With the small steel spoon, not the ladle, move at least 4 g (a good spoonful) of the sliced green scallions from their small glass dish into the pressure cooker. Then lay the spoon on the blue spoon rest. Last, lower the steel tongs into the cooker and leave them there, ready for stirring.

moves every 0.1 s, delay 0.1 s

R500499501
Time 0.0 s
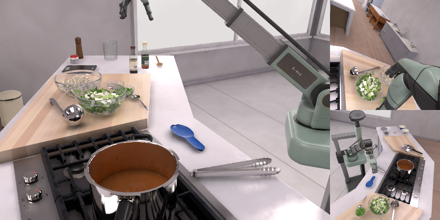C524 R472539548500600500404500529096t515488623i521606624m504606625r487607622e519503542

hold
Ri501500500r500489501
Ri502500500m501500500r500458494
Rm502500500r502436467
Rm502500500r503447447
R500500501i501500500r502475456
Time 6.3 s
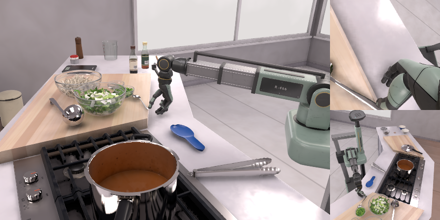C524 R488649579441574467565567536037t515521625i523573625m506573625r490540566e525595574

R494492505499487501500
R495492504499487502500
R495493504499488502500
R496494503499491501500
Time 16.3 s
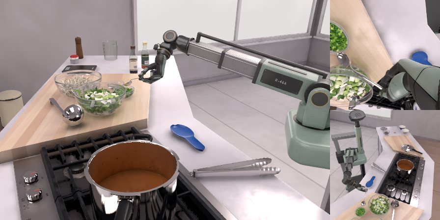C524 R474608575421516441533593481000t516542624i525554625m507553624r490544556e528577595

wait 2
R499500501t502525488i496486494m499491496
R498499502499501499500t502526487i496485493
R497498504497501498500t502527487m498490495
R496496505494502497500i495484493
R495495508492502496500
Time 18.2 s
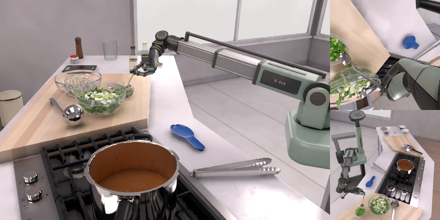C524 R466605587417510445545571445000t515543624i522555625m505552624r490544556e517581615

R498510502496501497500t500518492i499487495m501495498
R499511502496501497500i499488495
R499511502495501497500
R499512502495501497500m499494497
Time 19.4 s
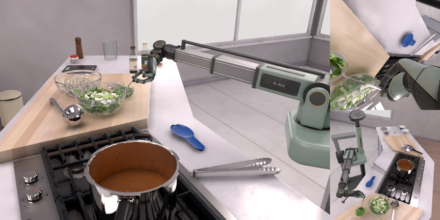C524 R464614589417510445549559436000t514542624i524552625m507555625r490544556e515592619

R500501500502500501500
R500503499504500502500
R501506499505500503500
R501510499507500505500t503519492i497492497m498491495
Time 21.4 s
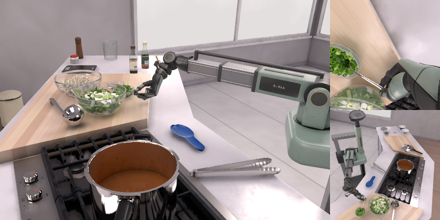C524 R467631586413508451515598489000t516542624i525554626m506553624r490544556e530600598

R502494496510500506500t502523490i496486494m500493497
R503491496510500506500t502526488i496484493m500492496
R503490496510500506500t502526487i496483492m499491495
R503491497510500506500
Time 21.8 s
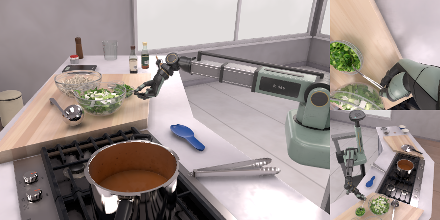C524 R467630585413507452509600499000t516542624i524555626m506552624r490544556e533599594

R502491497509500505500t502523489i496485493m499493496
R501492498508500505500t502519492i500485494m501496498
R501493498507500504500t501517493
R501494499505500503500t501520491i499484493m500495498
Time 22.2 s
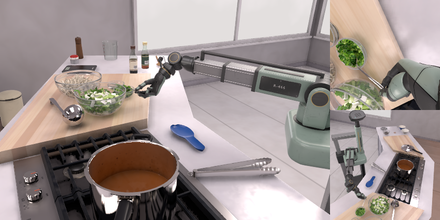C524 R468628584412507452503599510000t516543624i521556626m505551623r490544556e536598590

R501496499504500502500t500524489i496484493m499493496
Rt500519492i496488495m499494497
R500499500501500501500t500521491i495487495m500493497
Rt501524489i495486494m500492496
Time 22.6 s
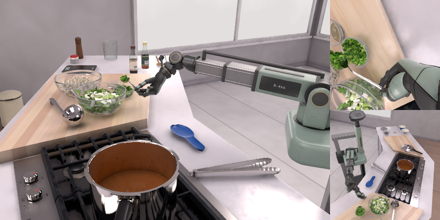C524 R468626583412507453499599516000t516542624i526554625m506553624r490544556e537597588

Rt501526487i495484492m499491495
Ri496483492
hold
Rm500492496
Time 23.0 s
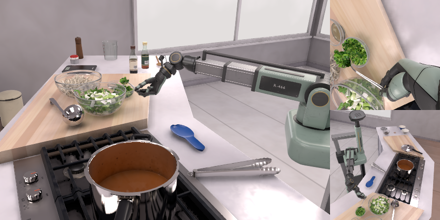C524 R468626583412507453499599516000t516543624i524554625m506552624r490544556e537597588

hold
Rt500519492i493491496m500493497
Rt501522490i493490495m499492496
Rt501524489i493488494m499491495
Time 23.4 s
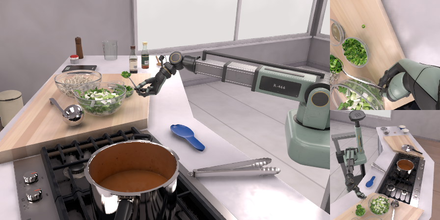C524 R468626583412507453499599516000t516542624i527552625m506554625r490544556e537597588

Rt502527487i495485493m499490495
Ri495484492
Rm500491496
hold
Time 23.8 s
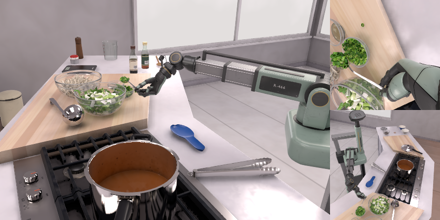C524 R468626583412507452499599516000t516542624i525554625m505552624r490544556e537597588

hold
hold
hold
hold
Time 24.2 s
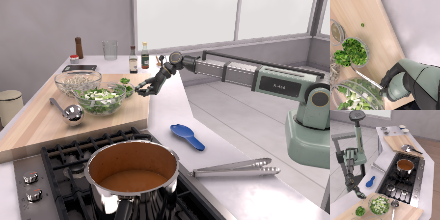C524 R468626583412507452499599516000t516542624i524554625m507552624r490544556e537597588

R500499500
R500498499500499500500
R501496497
R503494494500498501500
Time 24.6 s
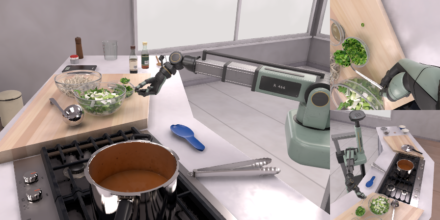C524 R468626583412507452499599516000t516542624i524554625m507552625r490544556e537597588

R505491491501497501500
R507487487501496501500
R509483483501495502500
R511479478501494502500
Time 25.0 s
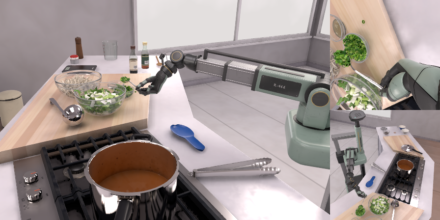C524 R470623580414506449498599517000t516542624i524554625m507552625r490544556e538595587

R513475474501493502500
R514473471501491502500
R516472468502490503500
R517473465502489503500
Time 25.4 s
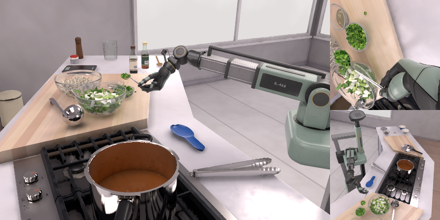C524 R474615572418505443494598517000t516542624i524554625m507552625r490544556e541590583

R518475463501489503500
R519477461501488502500
R520480459500487502500
R521483456500485501500
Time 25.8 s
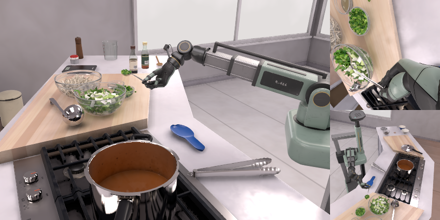C524 R479608561424504435490598518000t516542624i524554625m507552625r490544556e545584576

R522486454500484501500
R522488453500483501500
R522490453500483501500
R521491453500483500500
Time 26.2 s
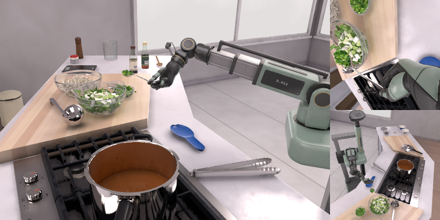C524 R487603544438504422486598516000t516542624i524554625m507552625r490544556e548581569

R520492454500483500500
R519492453500483500500
R518493454500483500500
R517493454500483500500
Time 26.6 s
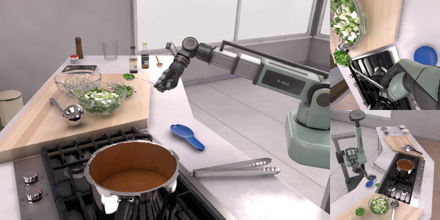C524 R493601531451504413484598514000t516542624i524554625m507552625r490544556e549579562

R516494455500483500500t501526487i496484493
R514494454500483500500
R513495455500483500500
R511496455500483500500t500523490m498494497
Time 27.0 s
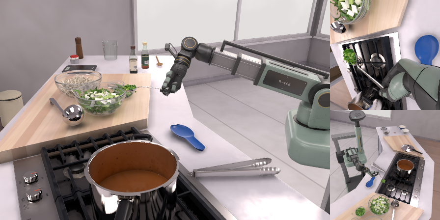C524 R500599514469504405481598510000t517543624i520556626m507551624r490544556e548577554

R510496454500483500500t500525488i500481491m498494496
R509497454500483500500t499525488
R508497454500483500500i500480491
R507498454500483500500
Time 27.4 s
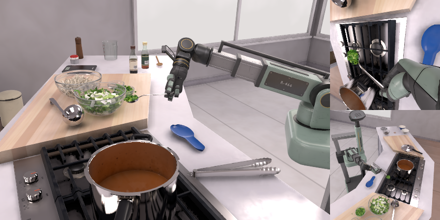C524 R504598499487504401480598507000t516543624i519556625m505551623r490544556e544576545

R505498454500483500500
R504499454500484500500t499525488i496485494m501491496
R503499454500484500500t499523490i496488495m501491496
R502500453500484500500t499525488i495487494m500489495
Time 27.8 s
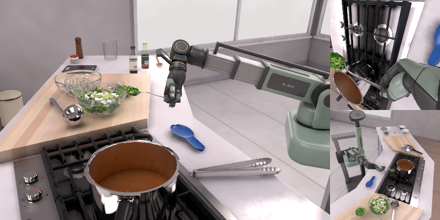C524 R506598486503505400479598504000t516543624i525553625m505554625r490544556e538575534

R501500453501484500500i496485493
R500500453501484500500m498489494
R499499453500484500500i496485493
R499499452500484500500i494487494
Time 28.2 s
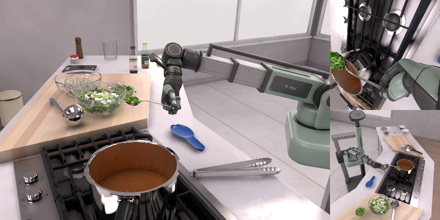C524 R507598469523506403479598501000t516542624i527552625m506553625r490544556e530575522

R498500451500484500500
R497500451500484500500
R496500451501484500500t501525488i497484493
R495500453502485500500
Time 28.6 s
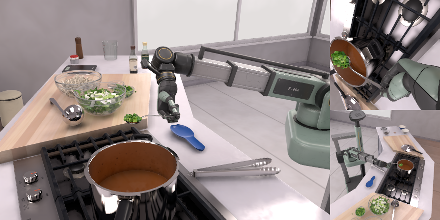C524 R507598454539506408479598497000t515543624i523554625m505553625r490544556e522575508

R494500457504486502500
R494500465507488504500i493488494
R495499474510489506500
R495499485514492509500
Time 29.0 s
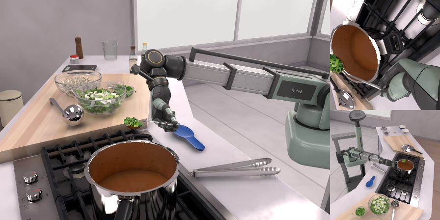C524 R506599441553511416478597499000t515543624i525553625m505554625r490544556e513573493

R496499493517494511500t501522490m500491495
R496498499520495513500t501523489i498482492
R497497501521496514500t501521491i498483493m500493497
R497497502522496515500t500524489m500492496
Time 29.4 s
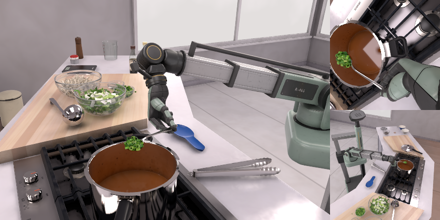C524 R505600438556533424466593515000t516543624i527554625m506553624r490544556e511566483

R498496502522497515500t501525488i493487494m499489494
R498496502522497515500
R498495502522496514500i496485493
R498495501522496514500t502522490i497486493m500491495
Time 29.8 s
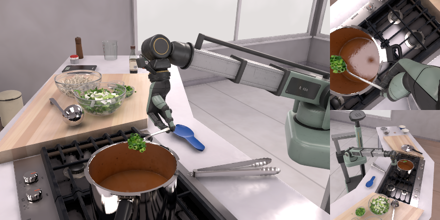C524 R504600439551558437451580535000t514543624i523554625m505553625r490544556e515557474

R497494501523496514500t503525488i497484492m501490494
R497492500523495513500t502522490i498484493m501491496
R497491501523495513500t502525488i496484493m500490495
R496490500523494512500i495485493
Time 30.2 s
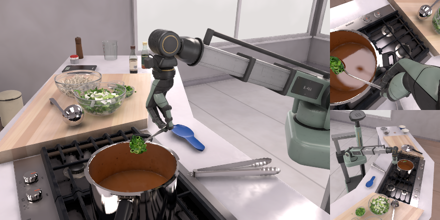C524 R503599439545576454440564548000t515543624i525553625m507554624r490544556e520552463

R496489500523493511500t502523490i494488495m498490495
R496488499523493511500t502525488i494486493m498489494
R495487499524493510500t502522490i494488494m499490495
R496487498524493510500t502518492i497487494m500492496
